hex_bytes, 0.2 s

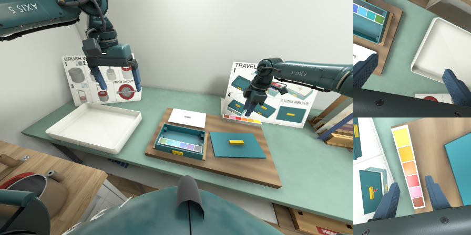R 346 371 448, 0 100 0, -25 0 -97, 44. L -186 193 358, 0 100 0, -100 0 8, 110. Base. Camera 480, 0 68 73, 100 0 0

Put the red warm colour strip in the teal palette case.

7EF7F988B82281480698E800800800800800800000800800800
